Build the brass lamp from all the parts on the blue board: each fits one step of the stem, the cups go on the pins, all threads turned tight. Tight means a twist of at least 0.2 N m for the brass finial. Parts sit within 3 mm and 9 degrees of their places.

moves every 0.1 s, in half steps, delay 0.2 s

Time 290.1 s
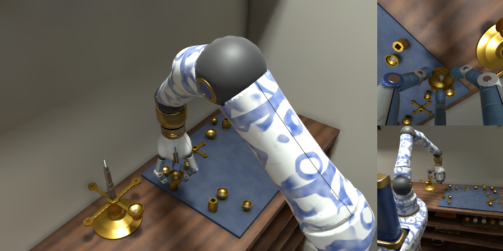C537 R483665415500600502408499539036t500477647i523513646m476514646e511555354

R421480401498492499500
R410482412499492502500
R400484430499492502500
R388490465500494500500e448540483
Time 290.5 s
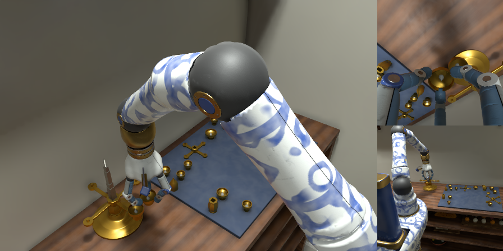C537 R467661393501600502406500535036t500477647i523513646m476514646e509552342

R381496499500494500500e434562503
R388510524
R408524533500496503500
R442534528
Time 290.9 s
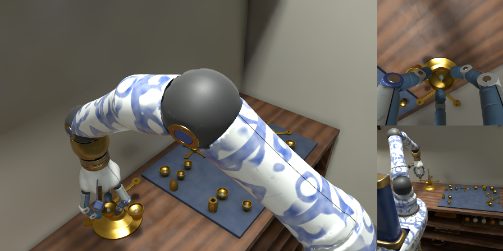C537 R444659385501600502405500530036t500477647i523513646m476514646e499559338

R472536515
R493522507
R499508504
hold
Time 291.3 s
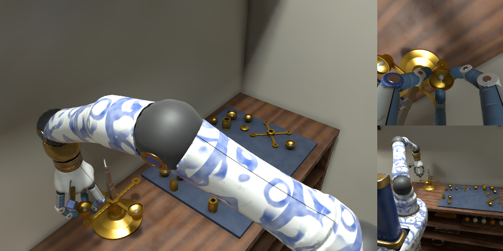C537 R430665389501600502404500528036t500477647i523514646m476514646e490572343

hold
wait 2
R502498501
hold
hold
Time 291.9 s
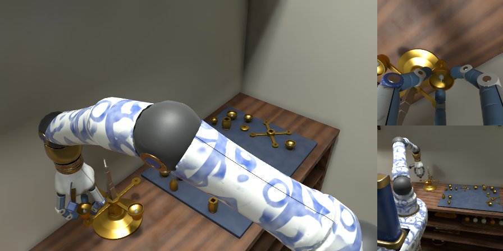C537 R430666390500600502404499529036t500477647i523514646m476514646e490573344

hold
R501500498
R501504498498500499500
R500508500
R499510502497500500500
R500510500497500500500
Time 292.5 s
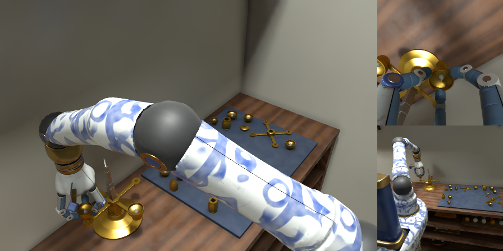C537 R430667390500600502404500529036t500477647i523514646m476514646e490573344

R501510498
R501510498498500499500
R500510500
R500510500
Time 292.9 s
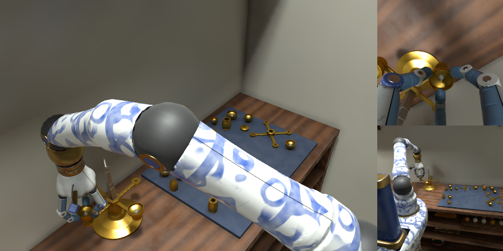C537 R430669390500600500404500529036t500477647i523514646m476514646e490574345

R500510500
R500510500
R500508500
R500506500
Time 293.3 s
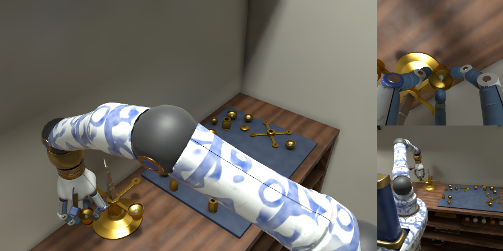C537 R430671390501600500404501529036t500477647i523514646m476514646e489575345

hold
hold
hold
Rt500505498i493496497m507496497
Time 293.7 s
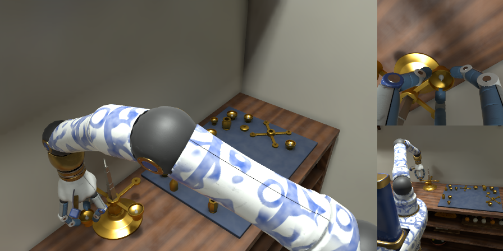C537 R430673390500600500404501529036t500477647i523514646m476514646e489576345

Rt500499500i499500500m501500500
Ri501500500m499500500
Rt500499500i501501500m499501500
Rt500498500i502501500m498501500
Rt500498500m498501500
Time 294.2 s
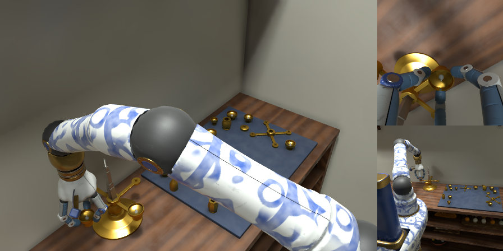C537 R430673390500600500404501529039t500475647i524514647m475515646e489576345

Rt500498500i502501500
Rt500497500i501500500
R500500500m501499500
hold
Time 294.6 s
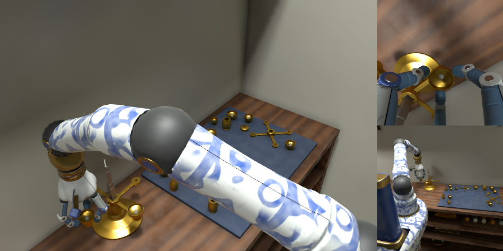C537 R430673390501600500404501529043t500473647i526515647m473516646e489576345

hold
R502478501t500497500i502501500m498501500
R507456497t500494500i505503500m495503500
R530444492500496500500
R559448482498492499500
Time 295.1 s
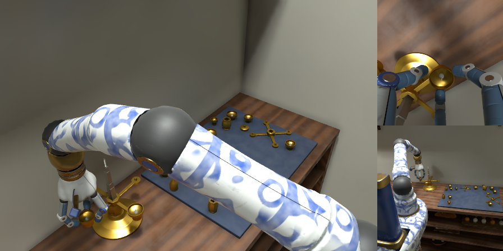C537 R430671390501600500404501529045t500470647i527515647m474515646e489575345

R587462473498488499500
R607480470500482500500e565420470
R618494478500478500500e568430477
R616500491500476497500
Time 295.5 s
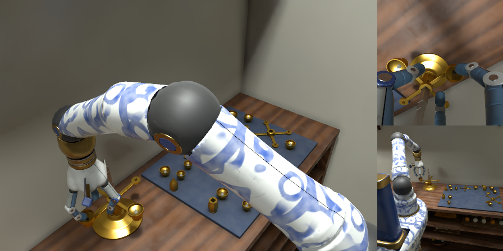C537 R441661386500600500403500524055t500465647i531518647m469518646e498562342

R595506525500476497500
R568512560500476497500
R538516592500474497500
R514516612500472497500
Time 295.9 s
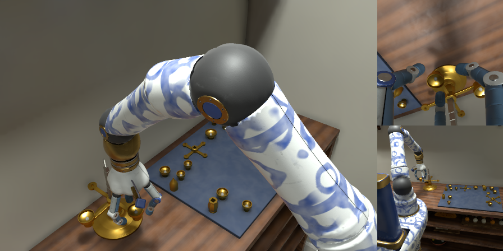C537 R464661385499600500400499507056t500464647i531518647m469518646e511550340

R501518620501472498500
R497518623500472500500
R494518623500474500500
R494522620502476501500
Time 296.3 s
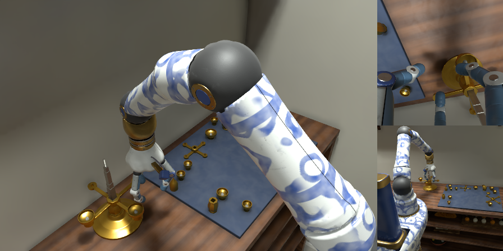C537 R468664407501600499401500487056t500464647i531518647m469518646e509556354

R493530607503480502500
R496538590503486502500
R497542557502492501500
R497538525
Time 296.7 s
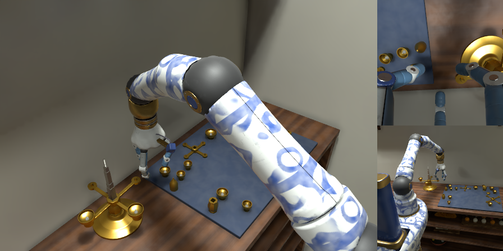C537 R467669432501600499405500470056t500464647i531518647m469518646e507571371

R497522508
hold
R500500500
hold
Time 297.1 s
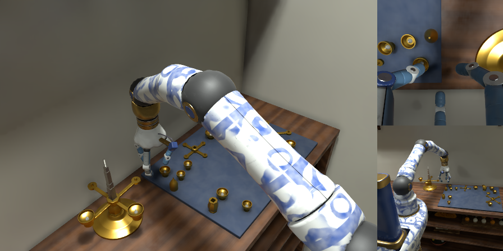C537 R467676440501600499406500466056t500464647i531518647m469518646e506579378

hold
hold
B500498501
B500491501
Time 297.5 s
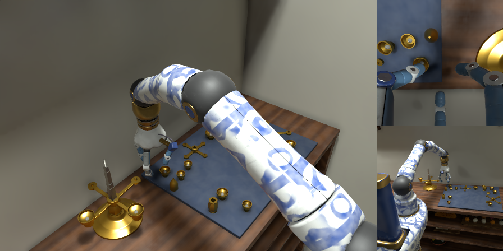C537 R467676440500600500406500466056t500464647i531518647m469518646e506579378

B500482500
B500472500
B500463500
B500456500
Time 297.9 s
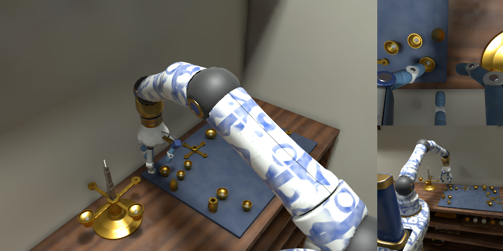C537 R470676444500600500406500466056t500464647i531518647m469518646e508579381

B500450500
B500445500
B500442500
B500441500
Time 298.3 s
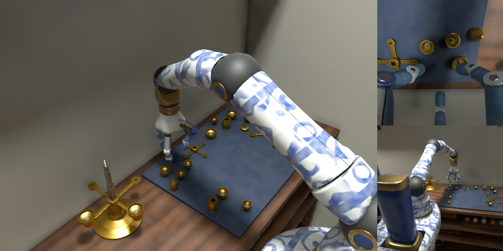C537 R482676459500600500406500466056t500464647i531518647m469518646e519579394

B500442500
B500445500
B500449500
B500455500
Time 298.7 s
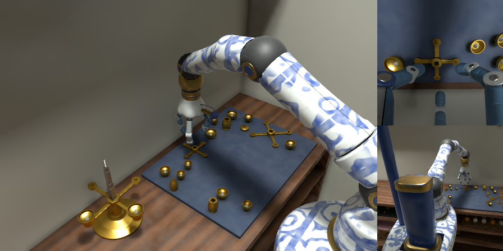C537 R498676478500600500406500466056t500464647i531518647m469518646e535579413

B500463500
B500471500
B500481500
B500491500
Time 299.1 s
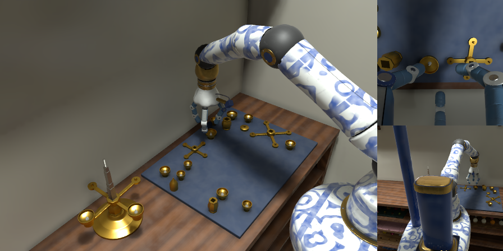C537 R509676492500600499406500466056t500464647i531518647m469518646e547579428

hold
hold
hold
R505514503500486500500
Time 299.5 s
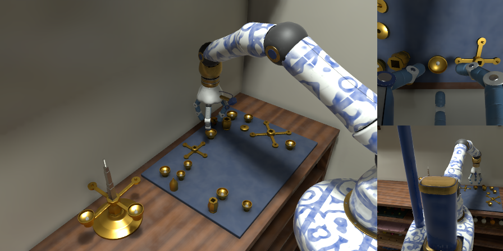C537 R511676494500600500406500466056t500464647i531518647m469518646e550579432

R507530505500476500500
R507546505500480500500
R503550502
R502544501
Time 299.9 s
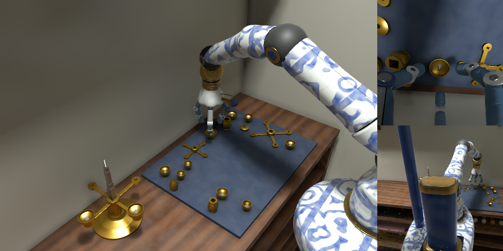C537 R512681495500600499410500456056t500464647i531518647m469518646e551581434

R500532500
R500518500502500501500
hold
hold
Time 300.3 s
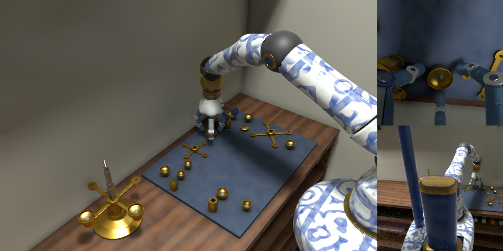C537 R512689495500600500411500455056t500464647i531518647m469518646e550585436

hold
Rt500504500i497498500m502499500
Rt500506500i495497500m504497500
Rt500506500
Rt500506500i495497500m504498500
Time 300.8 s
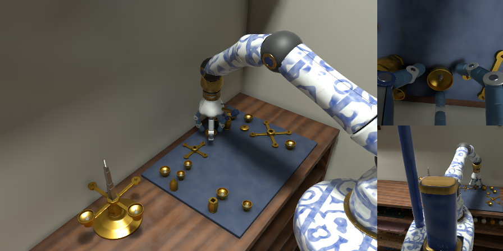C537 R512689495500600500411500455055t500465647i531518647m469518646e550586436

Rt500506500i495497500m504498500
Rt500506500i495497500m504498500
Rt500506500i495497500m504498500
Rt500503499i497498499m502499499
